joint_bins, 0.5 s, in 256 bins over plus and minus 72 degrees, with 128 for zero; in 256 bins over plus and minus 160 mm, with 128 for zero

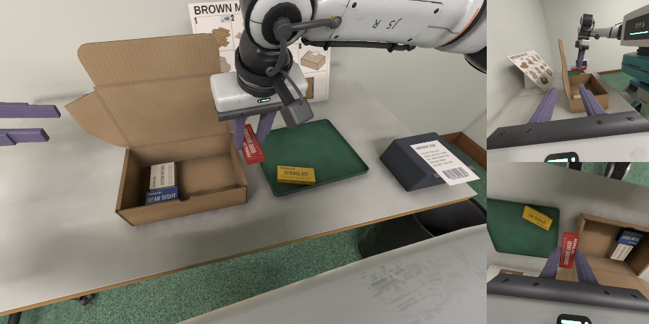R joints 100 36 -85 119 -92 94 -97, 426 -114 925, 25 -1 -97, 1 100 -1, 35. L joints 60 51 -46 57 -36 97 -85, 521 252 981, -5 -98 -18, -100 5 0, 56. Torso joints 271. Base. Head -16 52. Camera 142 -21 1233, 59 -17 -79, -27 -96 0

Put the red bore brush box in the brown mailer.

127 90 125 97 124 127 140 66 128 128 128 128 128 128 128 111 128 128 128 128 128 128
